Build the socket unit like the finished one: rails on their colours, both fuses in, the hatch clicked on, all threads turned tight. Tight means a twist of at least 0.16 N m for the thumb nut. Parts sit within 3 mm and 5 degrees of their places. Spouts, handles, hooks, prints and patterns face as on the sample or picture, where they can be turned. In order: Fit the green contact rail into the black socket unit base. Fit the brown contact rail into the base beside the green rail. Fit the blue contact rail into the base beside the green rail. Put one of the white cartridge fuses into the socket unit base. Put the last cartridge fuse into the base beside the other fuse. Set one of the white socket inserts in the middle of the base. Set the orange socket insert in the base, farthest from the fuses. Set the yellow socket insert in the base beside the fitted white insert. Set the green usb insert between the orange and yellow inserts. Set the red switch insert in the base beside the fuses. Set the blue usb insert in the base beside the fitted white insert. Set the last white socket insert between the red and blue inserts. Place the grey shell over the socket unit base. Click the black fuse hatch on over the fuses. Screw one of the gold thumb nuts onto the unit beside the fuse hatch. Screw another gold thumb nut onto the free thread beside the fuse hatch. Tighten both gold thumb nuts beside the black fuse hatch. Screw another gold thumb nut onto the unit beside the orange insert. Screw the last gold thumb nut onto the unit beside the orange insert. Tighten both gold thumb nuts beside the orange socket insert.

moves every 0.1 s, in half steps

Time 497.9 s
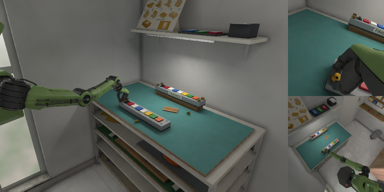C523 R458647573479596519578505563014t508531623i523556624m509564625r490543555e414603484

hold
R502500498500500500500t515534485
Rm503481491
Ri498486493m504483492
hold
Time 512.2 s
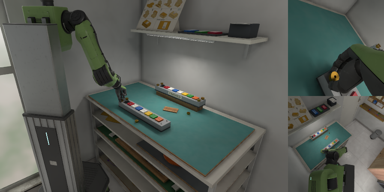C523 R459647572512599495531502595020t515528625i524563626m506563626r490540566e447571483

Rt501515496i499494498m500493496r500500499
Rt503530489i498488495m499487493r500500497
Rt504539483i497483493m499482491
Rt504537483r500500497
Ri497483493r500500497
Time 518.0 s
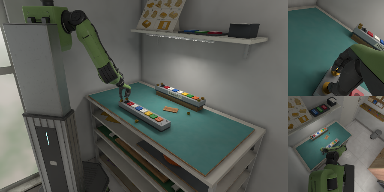C523 R464643576493600504566502575030t515525624i523568625m506571625r490540566e453569486

R510500512491484485500
R510498512491484485500
R510500512491484485500
R510500512492484487500
R510500510492486489500
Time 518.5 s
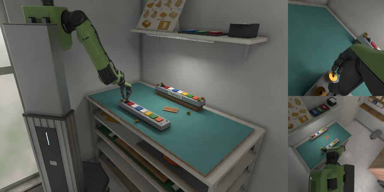C523 R467643579504600496555501584029t515525624i523568625m506569625r490540566e452572490

R508500511492488489500
hold
hold
hold
R500506500500498500500
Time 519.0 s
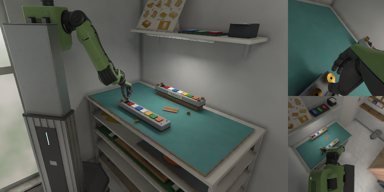C523 R469643581510599492549502587029t515525624i523568625m506569625r490540566e452574492

R500512500500496500500
R500514502500496500500
R500514502
R498512500500498500500
R498510498
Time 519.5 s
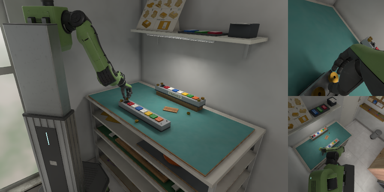C523 R468647581511599492546502589029t515525624i523568625m506569625r490540566e450575492

hold
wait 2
Rt500503500i500496500m500496500
R500500500
Rt500503500i500496500m500496500
Rt500503500i500496500m500496500
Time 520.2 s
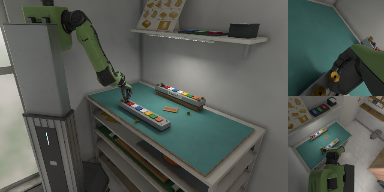C523 R468647581511599493546502589022t515528624i524565625m506565625r490540566e450575492

Rt500503500i500501500m500496500
R500500500t500503500i500501500m500501500
Rt500506499i500496499m500497499
Rt502519494i499488497m500491496r500500497
Rt502525490i498485495m499487494
Rt502524491i498487496r500500497
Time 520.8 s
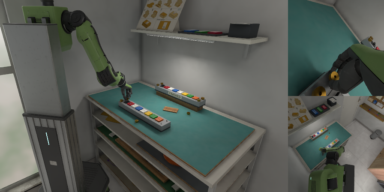C523 R469647581511599492546502589016t515531624i524562625m506562624r490540564e450575492

Rt502524491i497487496m500488495r500500497
Rt503528489i497485495m500487495r500500497
Rt503524491i497487496m500489496r500500497
Rr500500497
hold
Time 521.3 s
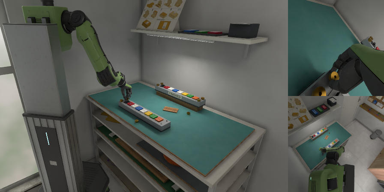C523 R468647581511599493546502589016t515531624i524562625m505561625r490540559e450575492

R502500500503506504500r500501498
R504500497508520511500
R504500497513528516500t503527490i498486495m500488495r500501498
R506502497513530518500t504530488i498484494m500486494r500501499
R506502497513528518500t505533485i497482493m500485493r500501499
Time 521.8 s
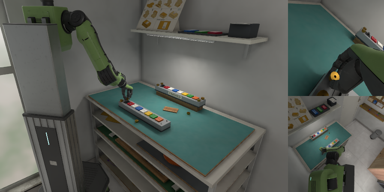C523 R469647581498600501563500577015t514531624i525561625m506561625r490542557e451574491

R506502497513528516500t506535484m500484493r500501499
R506502497513528518500t506534484i496482493m499484492r500501499
R506502497513526518500
R503502495513526518500
R505502495513528518500
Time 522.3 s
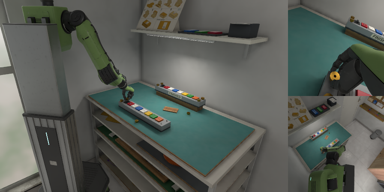C523 R469647580484597517580503559015t512532623i524562626m504561624r490543556e453571489

R506502497511522514500
Rt509534484i496481492m501485494
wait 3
Rt505519494i499490497m500493497
Rt500501500i501500500m499500500
Rt500499500i500502500m500501500
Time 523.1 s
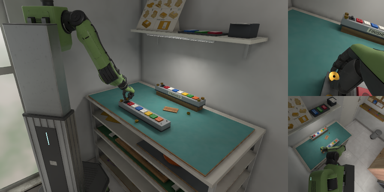C523 R469647580481596521584505554016t512530624i524562626m505561624r490543556e454571488

Rt500498500i499503500m500503500
Rt500497499i499504500m500504500
Ri500504500m500505501
Rt500498500m500505501
hold
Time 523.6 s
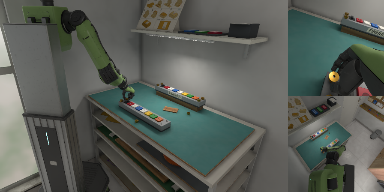C523 R469647580481596521584505554025t512526624i524568626m505564623r490543556e454571488

Rm500505501
hold
hold
Rm500503502
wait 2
R498500502495490493500
R497498505489478486500
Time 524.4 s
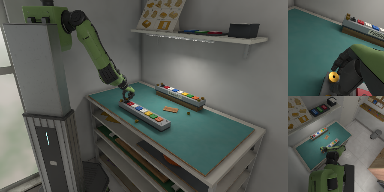C523 R469647580484597517581503558027t512526624i524568626m505567625r490543556e454571489

R495498505487474482500m499503501
R495498505485474482500t501500500m500499500r500499503
R496498503487474482500t502500500m501498500r500499505
R496500503487472482500r500499505
R496500503487472482500t502500501m501500500r500499506
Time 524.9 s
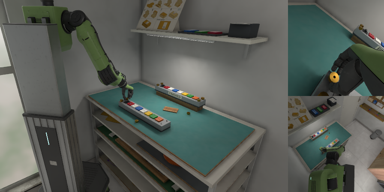C523 R469647581498600502564500577027t513526624i524568626m506567625r490541561e452573491

R496500503487472482500i500499500r500499505
R494502503487472484500r500499504
R494502503487474484500t501501500
R496500501492482489500r500500501
hold
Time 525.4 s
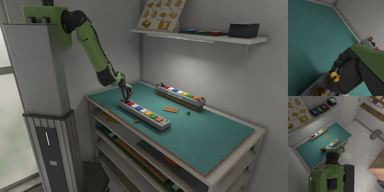C523 R469647581511599493546502589026t515526625i524567626m506567625r490540566e450575492

hold
hold
Rt500506500i500494500m500495500
hold
Rt500501500i500494500m500495500
Ri500498499
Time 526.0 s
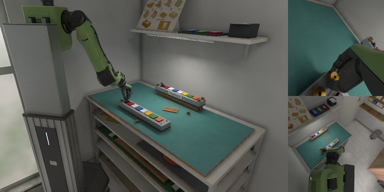C523 R469647581511599493546501589020t515528625i524563626m506564626r490540566e450575492

Rt501516495i499492497m500494497r500500499
Rt503531489i498486495m499488495r500500497
R500500500t505540482i497482493m499483492
Rm499484492r500500497
Ri496482493m499483492r500500497
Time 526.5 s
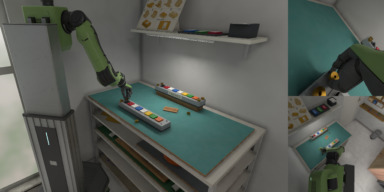C523 R469647581511599493546502589016t516531624i525561625m506562625r490540563e450575492

Rt504537482
Rr500500497
R500500502500500500500i496480492m501485492
Rr500501497
R502500502503508504500
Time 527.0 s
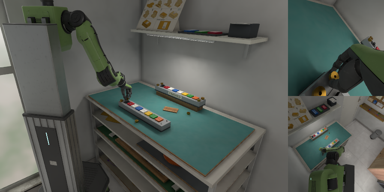C523 R469647581511599493546502589015t516531624i523562626m504560625r490541558e450575492

R504500501508520511500
R504500499513526516500t503537483r500501499
R506500499515528518500
R506500499513530518500
R506500499513530518500i497481492r499501499
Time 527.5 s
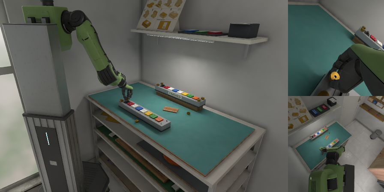C523 R468647581497600503565500576015t512531624i523560625m505561624r490542557e451574491

R508502497513528518500
R508502497513528518500t510537482r500501499
R508502497513528518500
R508502497513528518500
R508502497511522514500
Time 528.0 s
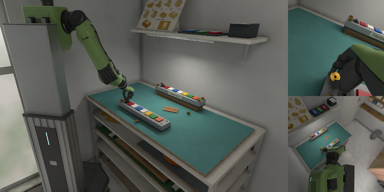C523 R469647581483597518582504557014t509532624i524560625m505561624r490543555e453571489

Rt513537482m500484493
hold
hold
R502500500500500500500
Rt514537482i496481491
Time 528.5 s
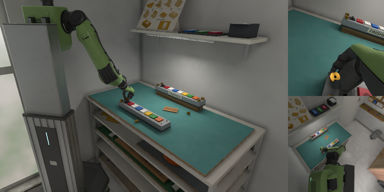C523 R469647581481596521584505554014t509532624i524560625m505561624r490544555e453571489

hold
hold
Rt509524491i497488495m500490496
Rt501504499i499498499m500498499
Rt500499500i500501500m500501500
Rt500498500i500502500m500502500
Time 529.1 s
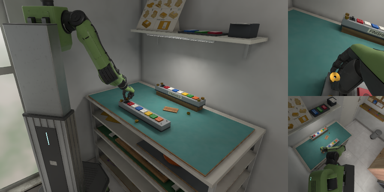C523 R469647581481596521584505554018t509529624i525562625m505562624r490544555e453571488

Rt500497500i500503500m500503500
Rt501495500i500505500m500506501r500499502
Rt504496500i499505500m501506501r500499505
Rt504499500i499503500m501506501r500499505
Rt504501500m502505501r500499505
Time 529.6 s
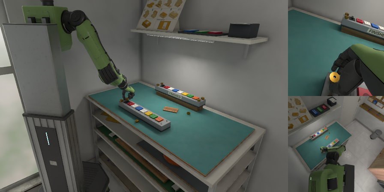C523 R469647580481596521584505554029t513525624i524567625m506569625r490542560e453571488

Rm501503501r500499505
Rm500498500r500499504
R498500500m500497500r500499503
Rm500497500r500499502
hold
hold
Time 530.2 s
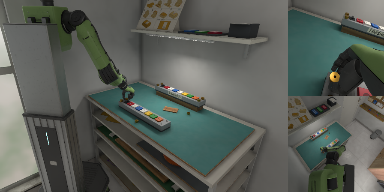C523 R469647581481596521584505554027t514526624i524567625m506568625r490540566e453571488

R500498502495490493500
R500498502489478484500
R498498502487474482500
R496498503485474482500
R494500503485472482500
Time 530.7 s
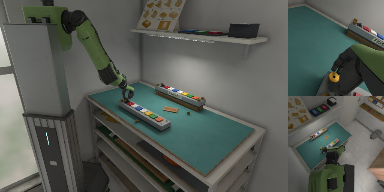C523 R469647581489599511575501566027t514526624i524567625m506568625r490540566e453572490

R496500503485470482500
R496500503485470482500
R496500503487470482500
R496500503489476486500
R496500503492482489500
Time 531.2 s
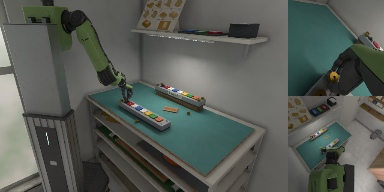C523 R469647581506600495553501585027t514526624i524567625m506568625r490540566e451575492

R496500501492484491500
R498500500492484491500
R498502500492484491500
R498502500492484491500
R498502500492484491500
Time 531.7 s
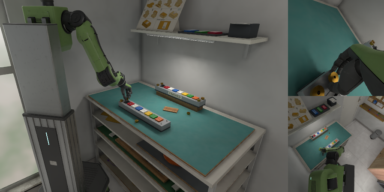C523 R469647581516598490539503592027t514526624i524568625m506568625r490540566e449576493

R496502501493486493500
R498504500495492495500
hold
hold
Rt501504500i500496500m500496500
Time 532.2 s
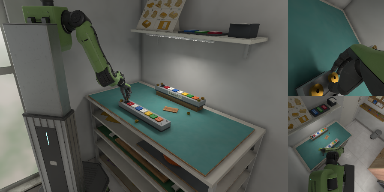C523 R469647581521597488533505594027t514526624i523567625m506568625r490540566e448577493

Rm500495500
Rt501500500i500495500m500495500
R500504498i500494500m500495500
Ri500494500m500495500
Ri500493500m500495500
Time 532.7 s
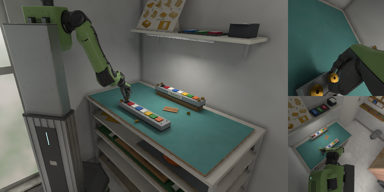C523 R469647582521597488533504594022t515525624i524563626m506560626r490540566e449577493

Ri500492499m500499500
Rt500501500i500491499
Ri500491499
Rt501516496i498491496m499491496r500500499
Rt503532489i496485493m499485493r500500497
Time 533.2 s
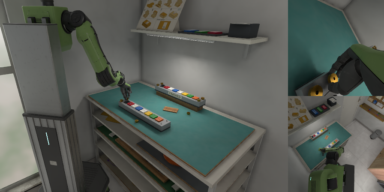C523 R469647582521597488533504594018t514525624i525558626m506558625r490540565e449577494

Rt505542481i495479489m499481489
Rt506540482m499482490r500500497
Ri498478490r500500497
Ri502476489
Rr500500497
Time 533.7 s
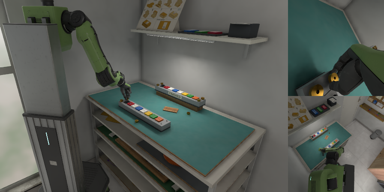C523 R469647582521597488533504594015t514528624i524559626m505557624r490540561e448577494

hold
R497504496500502502500i493480491r500501497
R499502496503508504500
R503502495503514508500
R505502493506516509500t509537483i500476489m500480489r500501498
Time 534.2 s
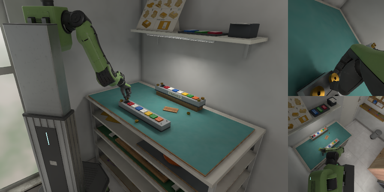C523 R468647582517598490538503592016t512528624i517560626m505558625r490541557e449576493

R503502493506516509500
R503502493506518509500
R501502494508518511500i496478490r500501499
R499502494508518511500
R499502494506518511500
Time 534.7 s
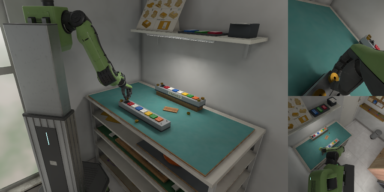C523 R469647581507600496551500586016t510529623i519560626m506559625r490543555e450575492

R503502493509524515500
R502502491513530518500
R502502491514532520500
R504504491514532520500t513537484i500476490
R504504489514532520500
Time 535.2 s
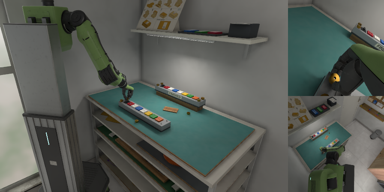C523 R469647581492599508571500570014t508530623i524558626m507560625r490543555e452573490

R502504489514530520500t516536483i498478490m498478488
R497500496514530520500
R496500499513528518500t515531485i490478489m499484491
R494498503510518512500t515530486i487477489m499485493
Rt516529486i488474487m500488494
